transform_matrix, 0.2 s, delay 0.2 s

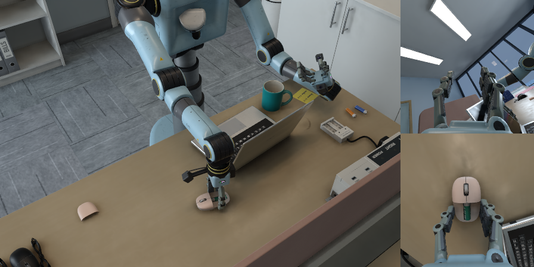R 682 -320 16, 0 0 -100, -95 31 0, 53. L 567 137 255, 2 -65 76, -66 -58 -47, 56. Camera 1274 -764 1022, -60 39 -70, 56 82 -2
right matrix: -0.314 -0.949 -0.003 0.682 -0.949 0.314 0.000 -0.320 0.002 0.003 -1.000 0.016; gripper: 0.053
left matrix: -0.748 -0.663 0.023 0.567 0.493 -0.578 -0.650 0.137 0.444 -0.475 0.760 0.255; gripper: 0.056

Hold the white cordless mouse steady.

right matrix: -0.322 -0.947 0.008 0.686 -0.947 0.323 0.002 -0.321 -0.004 -0.006 -1.000 0.039; gripper: 0.049
left matrix: -0.754 -0.657 0.019 0.569 0.488 -0.579 -0.653 0.137 0.440 -0.483 0.757 0.256
